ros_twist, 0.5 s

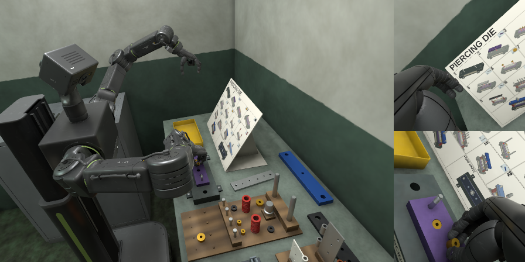R 443 -15 49, 0 2 -100, 87 50 1, 9, tips 11 28 105, 21 48 105, 6 51 106, -8 36 47, -18 35 42. L 500 329 334, 0 0 -100, -100 0 0, 65, tips 13 0 104, 20 -78 105, 5 -78 105, -8 -34 56, -18 -33 50. Base. Camera 357 -743 680, 11 83 -54, 98 -19 -9

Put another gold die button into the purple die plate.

right_twist: {linear: {x: -0.001, y: -0.001, z: 0.028}, angular: {x: -0.04, y: 0.00, z: 0.02}}
right_gripper: {position: 0.020}
right_thumb: {thumb_x: 0.002, thumb_y: -0.011, thumb_z: 0.000}
right_index: {index_x: -0.001, index_y: 0.014, index_z: 0.000}
right_middle: {middle_x: 0.000, middle_y: 0.008, middle_z: 0.000}
right_ring: {ring_x: 0.000, ring_y: -0.004, ring_z: 0.008}
right_little: {little_x: -0.001, little_y: -0.002, little_z: 0.010}
left_twist: {linear: {x: 0.000, y: 0.000, z: 0.000}, angular: {x: 0.00, y: 0.00, z: 0.00}}
left_gripper: {position: 0.065}
left_thumb: {thumb_x: 0.000, thumb_y: 0.000, thumb_z: 0.000}
left_index: {index_x: 0.000, index_y: 0.000, index_z: 0.000}
left_middle: {middle_x: 0.000, middle_y: 0.000, middle_z: 0.000}
left_ring: {ring_x: 0.000, ring_y: 0.000, ring_z: 0.000}
left_little: {little_x: 0.000, little_y: 0.000, little_z: 0.000}
cmd_vel: {linear: {x: 0.000, y: 0.000}, angular: {z: 0.000}}
